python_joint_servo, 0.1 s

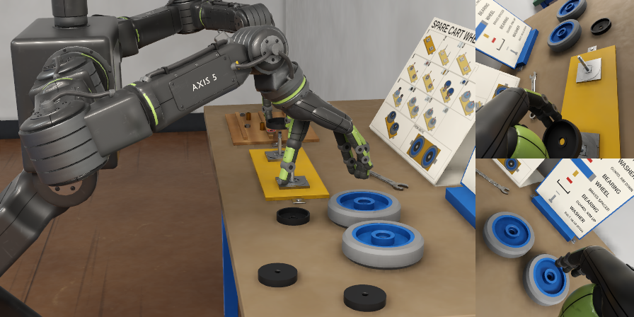R joints 109 89 -91 117 89 -71 15, 418 -376 128, 0 -1 -100, 97 25 0, 96, tips 15 -12 123, 21 106 124, 4 106 125, -13 107 122, -28 104 102. L joints 100 52 -92 119 90 -56 13, 426 100 85, 0 0 -100, -56 83 0, 51, tips 15 -12 125, 24 -79 126, 6 -79 125, -10 -43 56, -22 -41 51. Torso joints 331. Base. Camera 200 -1458 508, 8 95 -31, 100 -9 -2
right.servo_j([1.908, 1.546, -1.585, 2.041, 1.558, -1.234, 0.262])
right.gripper.move(0.096)
right.move_thumb(0.015, -0.012, 0.123)
right.move_index(0.021, 0.106, 0.124)
right.move_middle(0.004, 0.106, 0.125)
right.move_ring(-0.013, 0.107, 0.122)
right.move_little(-0.028, 0.104, 0.102)
left.servo_j([1.737, 0.913, -1.598, 2.080, 1.574, -0.977, 0.235])
left.gripper.move(0.051)
left.move_thumb(0.015, -0.012, 0.125)
left.move_index(0.024, -0.079, 0.126)
left.move_middle(0.006, -0.079, 0.125)
left.move_ring(-0.010, -0.043, 0.056)
left.move_little(-0.022, -0.041, 0.051)
torso.move(0.331)
base.move(0.000, 0.000, 0.000)

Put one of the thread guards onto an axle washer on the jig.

left.servo_j([1.712, 0.918, -1.609, 2.089, 1.544, -0.958, 0.241])
left.gripper.move(0.037)
left.move_thumb(0.016, -0.026, 0.123)
left.move_index(0.024, -0.072, 0.125)
left.move_middle(0.006, -0.072, 0.124)
left.move_ring(-0.010, -0.042, 0.056)
